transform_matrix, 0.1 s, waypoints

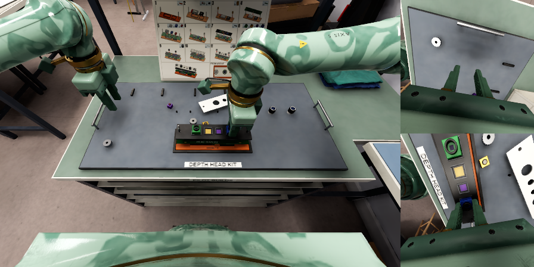R 416 -91 88, 0 0 -100, 100 -1 0, 23. L 499 260 109, 0 1 -100, 100 -1 0, 33. Base. Head 0 58. Camera 171 0 452, 53 0 -85, 0 -100 0
right matrix: 0.007 1.000 -0.001 0.416 1.000 -0.007 0.004 -0.091 0.004 -0.001 -1.000 0.088; gripper: 0.023
left matrix: 0.010 1.000 -0.001 0.499 1.000 -0.010 0.013 0.260 0.013 -0.001 -1.000 0.109; gripper: 0.033
base: 0.000 0.000 0.000
head: 0.000 1.013

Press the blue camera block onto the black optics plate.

right matrix: 0.019 1.000 0.001 0.417 1.000 -0.019 -0.003 -0.092 -0.003 0.002 -1.000 0.078; gripper: 0.000
left matrix: 0.013 1.000 -0.005 0.499 1.000 -0.013 0.000 0.261 -0.001 -0.005 -1.000 0.109
base: -0.001 0.000 0.001
head: -0.002 1.010
